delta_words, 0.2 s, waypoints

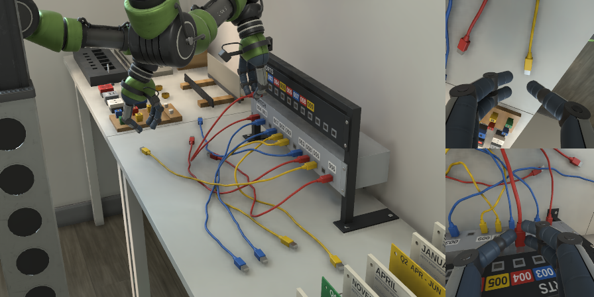R 61 521 1393, 1 98 20, -43 -17 88, 7, tips 0 -13 145, 12 10 146, -12 12 147. L -225 642 1487, 4 97 25, -82 17 -55, 18, tips 0 18 145, 12 -17 146, -12 -17 146. Base. Camera 1527, -1 43 90, 100 3 0

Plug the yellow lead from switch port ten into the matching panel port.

R right 9 down 1 away 3 tipnear 2 cw 1 tipleft 1 close 7t500518492i500486494m500485494 L right 0 tipaway 0 open 1t500501500i500500500m500499500
